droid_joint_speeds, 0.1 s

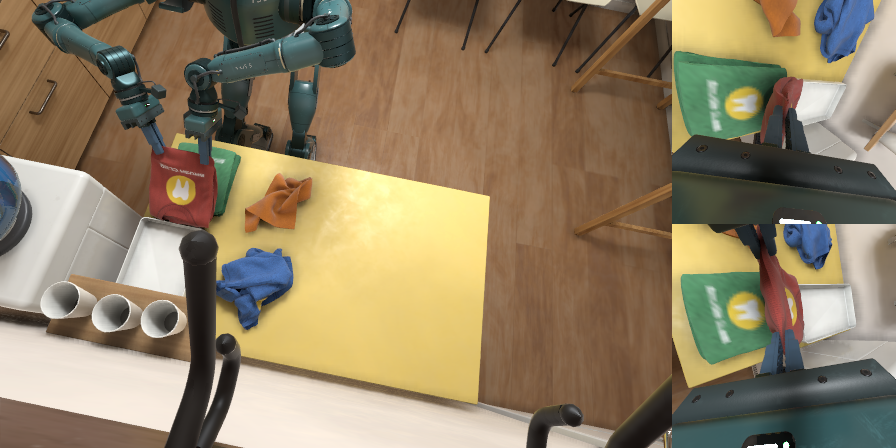R joints 81 48 -68 115 -110 70 -32, 518 -111 933, 53 39 -75, 81 2 58, 6. L joints 121 14 -113 102 81 -67 1, 517 9 930, 57 0 -82, 82 1 57, 6. Torso joints 261. Base. Camera 919 383 1796, -33 -1 -94, -21 98 6

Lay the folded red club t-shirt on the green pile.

[-0.13, 0.13, -0.05, 0.36, -0.26, -0.05, 0.25, 0.96, 0.01, -0.02, -0.06, 0.33, -0.22, -0.06, 0.42, 0.95, 0.000, 0.000, 0.000, 0.00]
